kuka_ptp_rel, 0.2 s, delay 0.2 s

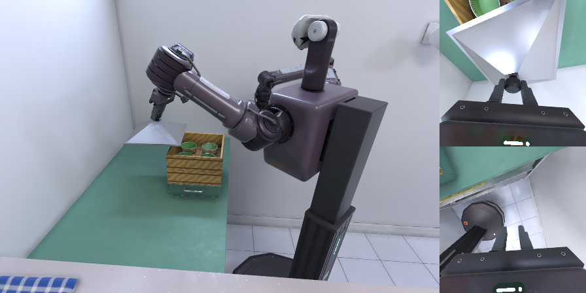R joints 120 53 -120 121 -76 12 125, 413 -224 170, 1 0 -100, 49 -87 0, 24. L joints 137 41 -125 97 -77 8 -16, 583 281 331, 40 18 -90, -41 91 0, 33. Torso joints 727. Base. Camera -313 749 715, 64 -61 -47, -67 -74 3

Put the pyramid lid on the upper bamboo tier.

R: PTP_REL {A1 -0.07, A2 -0.03, A3 -0.03, A4 -0.01, A5 0.06, A6 -0.08, A7 0.02}
L: PTP_REL {A1 3.63, A2 -1.80, A3 0.25, A4 7.97, A5 0.86, A6 1.92, A7 8.17}
L: GRIP(23.5)
